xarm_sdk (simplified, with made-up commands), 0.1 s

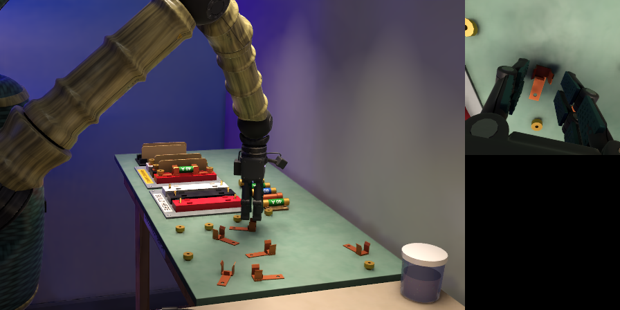R 720 -10 56, 1 0 -100, -53 -85 0, 48. Base. Camera -19 -1398 621, 42 87 -26, 90 -43 3
arm.set_servo_cartesian([719.6, -9.5, 56.4, -179.9, -0.6, -31.9])
arm.set_gripper_position(365)
base.move(0.0, 0.0, 0.0)

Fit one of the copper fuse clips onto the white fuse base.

arm.set_servo_cartesian([720.7, -9.3, 49.7, -179.9, -0.6, -31.9])
base.move(0.1, 0.0, 0.0)
